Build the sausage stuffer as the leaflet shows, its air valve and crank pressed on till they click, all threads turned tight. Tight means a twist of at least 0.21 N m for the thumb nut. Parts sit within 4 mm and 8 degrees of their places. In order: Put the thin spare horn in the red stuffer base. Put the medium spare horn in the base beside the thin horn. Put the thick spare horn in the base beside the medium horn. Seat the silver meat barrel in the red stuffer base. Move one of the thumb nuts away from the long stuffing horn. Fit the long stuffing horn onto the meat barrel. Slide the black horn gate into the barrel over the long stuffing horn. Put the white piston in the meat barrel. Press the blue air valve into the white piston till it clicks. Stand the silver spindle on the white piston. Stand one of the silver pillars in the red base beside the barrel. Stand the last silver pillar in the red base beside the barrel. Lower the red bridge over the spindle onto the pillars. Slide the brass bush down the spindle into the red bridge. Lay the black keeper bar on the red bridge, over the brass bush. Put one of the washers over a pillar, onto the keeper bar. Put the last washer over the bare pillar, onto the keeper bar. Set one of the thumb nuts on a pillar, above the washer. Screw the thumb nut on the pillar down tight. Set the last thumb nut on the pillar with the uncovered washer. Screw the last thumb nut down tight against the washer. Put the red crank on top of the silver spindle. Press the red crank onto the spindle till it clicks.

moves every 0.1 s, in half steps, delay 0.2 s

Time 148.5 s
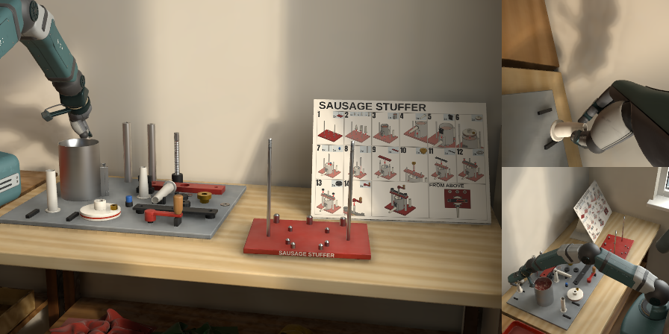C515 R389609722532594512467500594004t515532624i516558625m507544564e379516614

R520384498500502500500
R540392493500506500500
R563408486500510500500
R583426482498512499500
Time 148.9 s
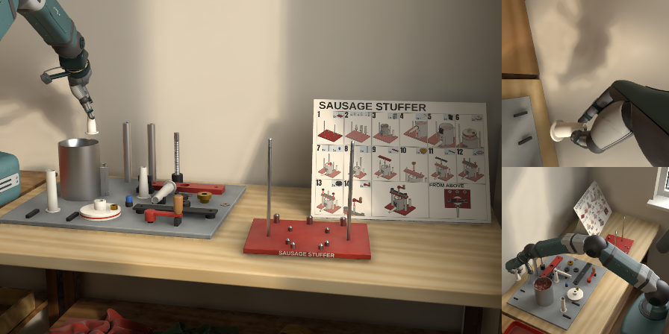C515 R391585722532594512468500595004t515532624i516558625m507545563e379504608

R601448477498516499500
R609466473500518500500
R613482468500518500500
R614492462500518500500
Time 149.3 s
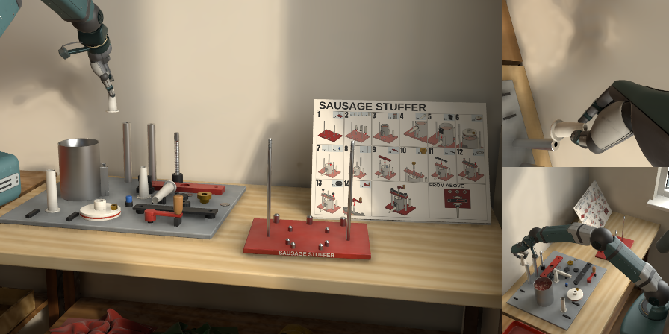C515 R408571717533594508477500597004t515532624i516558625m507545563e384497603

R614498458500518500500
R612500455500518500500
R612500449500518500500
R611500446500518500500
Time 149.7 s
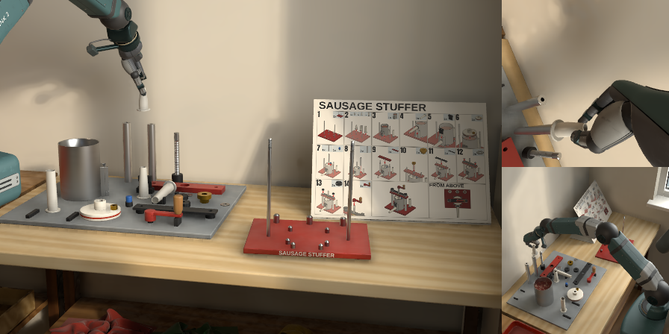C515 R430570709534594504489500599004t515532624i516558625m507545563e392494599

R608500441500518500500
R607500439500518500500
R606500436500518500500
R602500433500518500500
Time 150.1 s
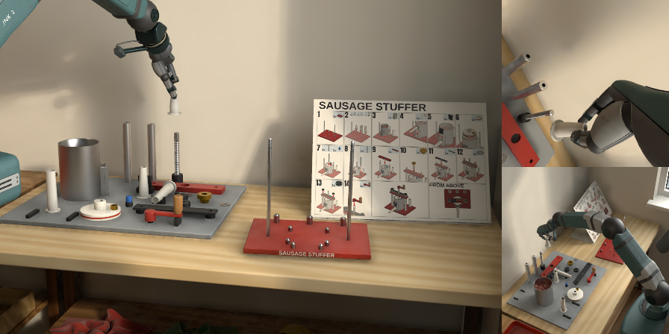C515 R449570700534594500501500600004t515532624i516558625m507545563e400492594

R599498430500518500500
R596498425500518500500
R595500423500518500500
R592500420500520500500
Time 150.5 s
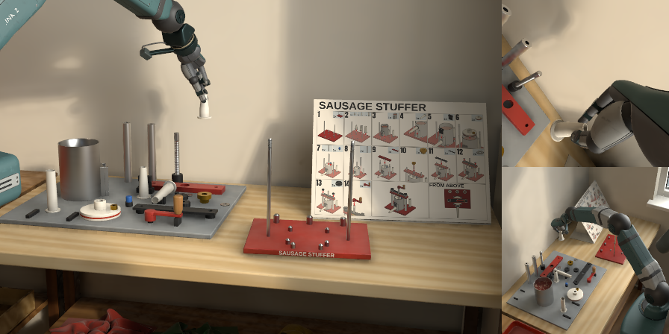C515 R472569684534594495516500599004t515532624i516558625m507545563e407490589

R589500416500520500500
R587498414498518499500
R584502411498518499500
R579506407500520500500
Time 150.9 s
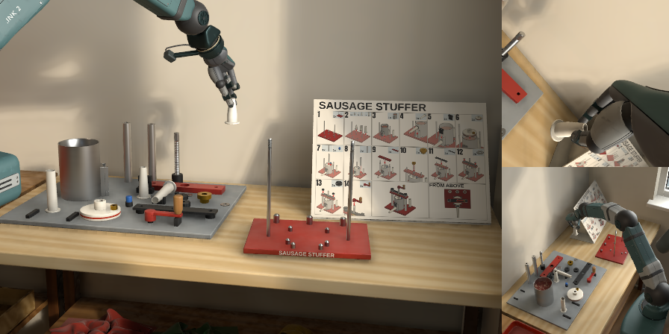C515 R488570670533594491528499596004t515532624i516558625m507545563e412489583

R575516408500520500500
R570528409500518500500
R562552415498516499500
R551572424498514499500
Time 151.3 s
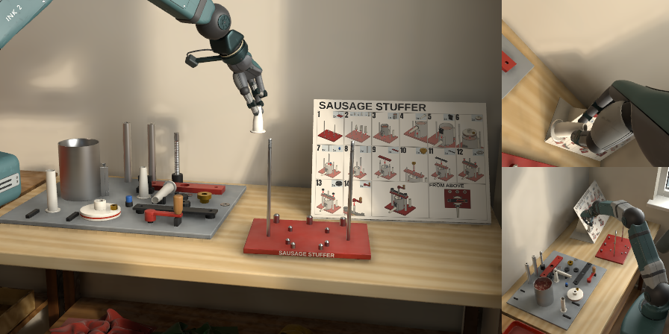C515 R505572650531594486542500591004t515532624i516558625m507545563e418488576

R536594444500510500500
R523606465500506500500
R512616481t503516495
R504612493
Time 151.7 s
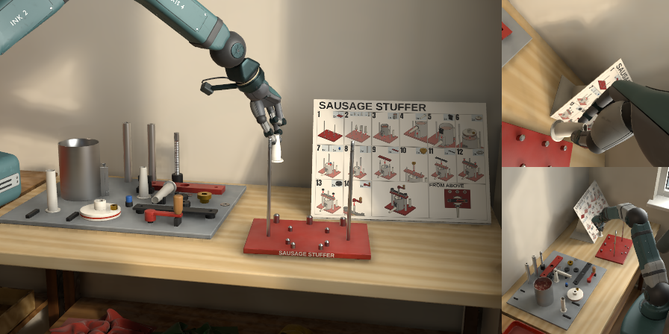C515 R514588636529594483550500587004t515532624i516558625m507545563e424491573

R501596498501500498500
R498570499
R498538499
hold
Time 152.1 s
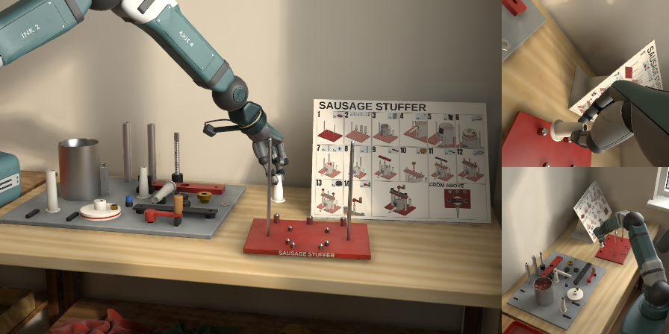C515 R515609635529594483550500586004t515532624i516558625m507545563e431502577

hold
hold
R499500502
hold
R499500502
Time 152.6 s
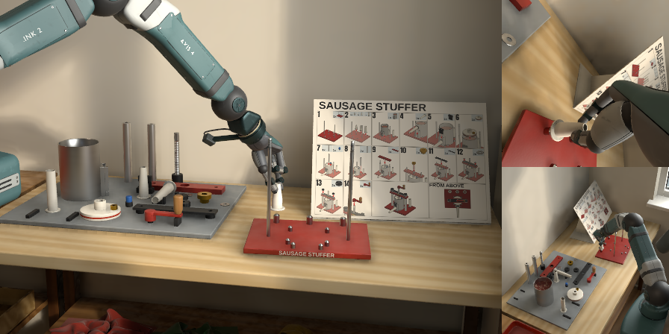C515 R515612635530594483550500586004t515532624i516558625m507545563e433505578

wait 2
R501508498502502501500
R502516494504504499500
R502520494504504499500
R501520496
